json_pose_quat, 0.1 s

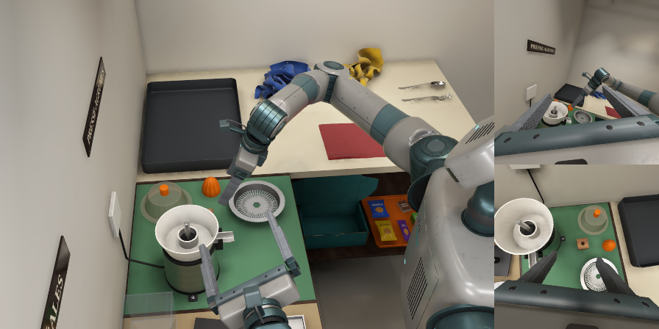R 551 -312 979, 39 -2 -92, -6 -100 -1, 98. L 475 26 1200, 36 -93 -7, -85 -36 39, 128. Camera 386 616 1948, 9 -72 -69, -99 -12 0
{"right": {"position": [0.551, -0.312, 0.979], "rotation": [0.003, 0.980, -0.030, 0.198], "gripper": 0.098}, "left": {"position": [0.475, 0.026, 1.200], "rotation": [0.490, 0.674, -0.286, 0.473], "gripper": 0.128}}

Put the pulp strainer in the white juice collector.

{"right": {"position": [0.522, -0.362, 0.937], "rotation": [0.016, 0.977, -0.077, 0.197]}, "left": {"rotation": [0.490, 0.674, -0.286, 0.474]}}
